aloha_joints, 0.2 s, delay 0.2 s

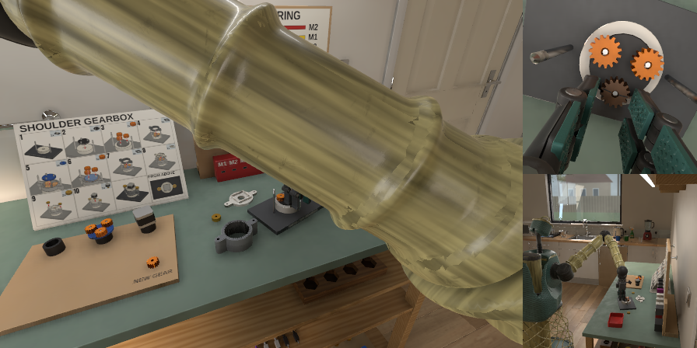R joints 122 19 -89 131 -107 63 -80, 143 -699 882, 0 1 -100, -91 -42 0, 31. Torso joints 526. Camera 365 -162 1263, -20 -86 -47, -97 24 -3
[2.123, 0.335, -1.560, 2.278, -1.874, 1.096, -1.400, 0.28, 0.526]

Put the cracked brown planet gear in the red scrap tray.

[2.127, 0.338, -1.559, 2.280, -1.864, 1.092, -1.408, 0.09, 0.526]
